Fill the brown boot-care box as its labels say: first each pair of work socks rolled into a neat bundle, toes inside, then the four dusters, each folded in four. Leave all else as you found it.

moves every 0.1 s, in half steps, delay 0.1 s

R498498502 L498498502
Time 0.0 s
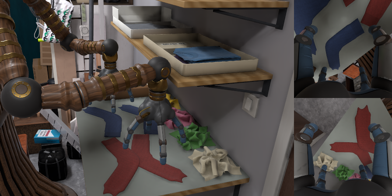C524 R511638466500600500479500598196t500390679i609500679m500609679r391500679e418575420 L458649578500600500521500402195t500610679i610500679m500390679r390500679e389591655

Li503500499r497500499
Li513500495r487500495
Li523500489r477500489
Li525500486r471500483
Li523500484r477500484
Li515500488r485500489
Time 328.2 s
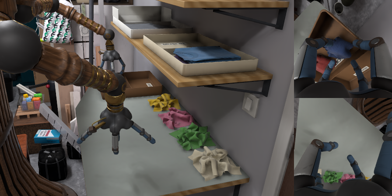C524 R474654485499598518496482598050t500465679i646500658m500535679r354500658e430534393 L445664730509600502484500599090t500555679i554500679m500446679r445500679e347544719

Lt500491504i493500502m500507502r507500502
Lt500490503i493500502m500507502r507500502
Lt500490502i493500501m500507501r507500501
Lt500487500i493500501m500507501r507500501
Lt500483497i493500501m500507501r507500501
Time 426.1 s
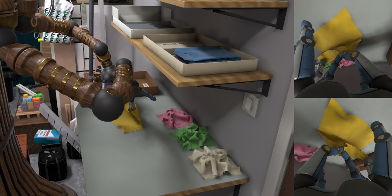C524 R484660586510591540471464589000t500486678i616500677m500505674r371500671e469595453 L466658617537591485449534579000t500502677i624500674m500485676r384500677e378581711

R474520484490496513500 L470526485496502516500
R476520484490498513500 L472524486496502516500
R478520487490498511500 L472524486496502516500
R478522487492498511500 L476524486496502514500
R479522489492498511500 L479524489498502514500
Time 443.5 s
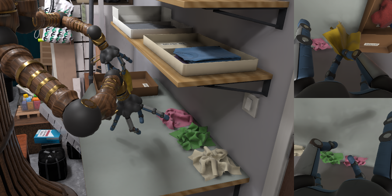C524 R496663539541590516517475595054t500463679i645500658m500537679r354500657e455592424 L467633648554584509425543550000t500508679i628500672m501489680r379500676e360568717

L521500592489480480500e418536496
L522500594491480478500e425542491
L524500595491480478500e433544488
L526500595489480478500e444548483
L526502593489480478500e454552481
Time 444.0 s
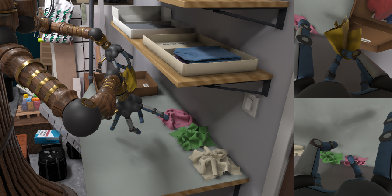C524 R496663539541590516517475595054t500463679i645500658m500537679r354500657e455592424 L475633675567573512427562530000t500508679i628500672m502489680r379500676e337579716

L527502591491480478500e466552481
L527500589491480480500
L530498585491482480500
L528500581491486482500
L529500577492490485500
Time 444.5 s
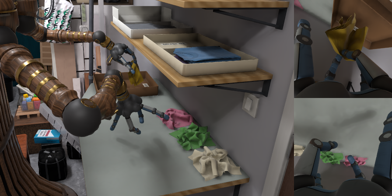C524 R496663539541590516517475595054t500463679i645500658m500537679r354500657e455592424 L483633701577562518436576510000t500508679i628500672m502489680r379500676e328592711

L529500575492492487500e510512498
L530502569492492489500e516506500
L528500567492492489500e520510499
L529498563494494489500e522510499
L529498561494494489500e526506502
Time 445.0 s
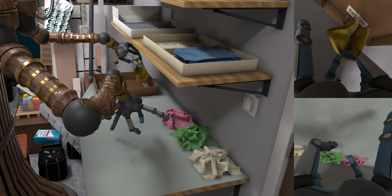C524 R496663539541590516517475595054t500463679i645500658m500537679r354500657e455592424 L492634722582555519445583499000t500507679i628500672m502488680r379500676e329595710

L528500557494494489500e528506502
L528502555494494489500e530504502
L528500555493494491500
L525498548495494491500
L514496528497496493500
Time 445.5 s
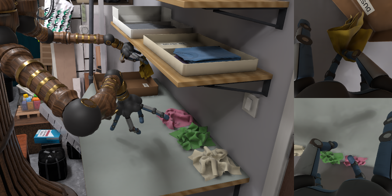C524 R496663539541590516517475595054t500463679i645500658m500537679r354500657e455592424 L500635739585548520453588490000t500507679i628500672m503488680r379500676e335594711

hold
hold
hold
L501498496
hold
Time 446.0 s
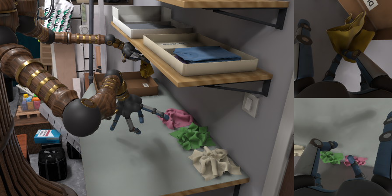C524 R496663539541590516517475595054t500463679i645500658m500537679r354500657e455592424 L501635742586547521455588489000t500507679i628500672m503488680r379500676e337595711

L501498496
L501496494
L501496494
hold
hold
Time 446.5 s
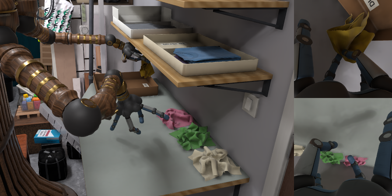C524 R496663539541590516517475595054t500463679i645500658m500537679r354500657e455592424 L502635741586547521455588489000t500507679i628500672m503488680r379500676e338595711

hold
hold
hold
hold
hold
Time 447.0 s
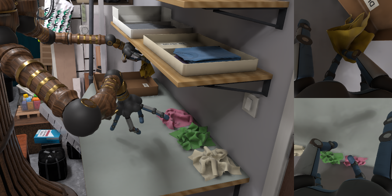C524 R496663539541590516517475595054t500463679i645500658m500537679r354500657e455592424 L502635741586547521455588489000t500507679i628500672m503488680r379500676e338595711

hold
hold
hold
hold
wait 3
L516500500
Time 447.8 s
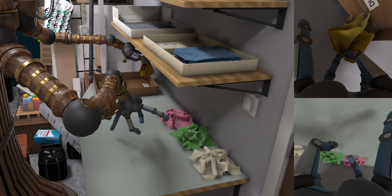C524 R496663539541590516517475595054t500463679i645500658m500537679r354500657e455592424 L502635741586547521455588489000t500507679i628500672m503488680r379500676e338595711

L534504505
L535510507500500498500
L529512506
L520512503
L510516501
